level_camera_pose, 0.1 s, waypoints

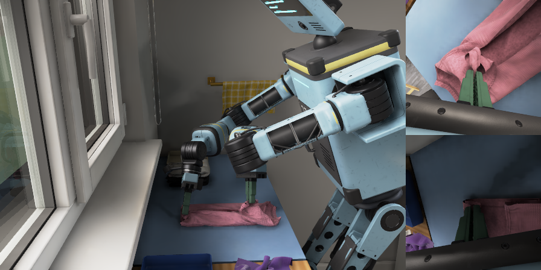R -76 619 1125, -15 84 -52, -13 51 85, 3. L 147 598 1156, -5 90 -43, -53 34 78, 3. Base. Camera 1416, -1 30 95, 100 3 0
R481655531485584448487551585003 L537649539495590457447534578003 B500500500

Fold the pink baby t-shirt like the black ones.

R481657532487581443488556582000 L537654540496587451438536569000
